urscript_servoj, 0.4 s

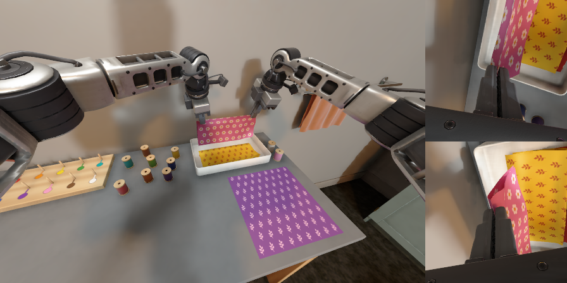R joints 90 38 -73 66 -97 84 -71, 620 -244 178, 32 17 -93, -94 -11 -34, 2. L joints 103 0 -97 54 -89 77 -29, 596 -37 179, 34 -8 -94, -94 -11 -33, 2. Torso joints 342. Base. Camera 126 -12 430, 79 -11 -60, -14 -99 0
servoj([1.5640, 0.6572, -1.2735, 1.1531, -1.6961, 1.4706, -1.2308]) # right
rq_move(251) # right
servoj([1.7947, -0.0026, -1.6890, 0.9503, -1.5574, 1.3354, -0.5103]) # left
rq_move(251) # left
set_torso([0.342])
set_base([0.000, 0.000, 0.0000])

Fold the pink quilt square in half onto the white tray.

servoj([1.5036, 0.6043, -1.2866, 1.0487, -1.7359, 1.3511, -1.2920]) # right
rq_move(255) # right
servoj([1.7189, -0.0427, -1.7265, 0.8481, -1.6168, 1.2328, -0.5557]) # left
rq_move(254) # left
set_base([0.000, 0.000, -0.0002])
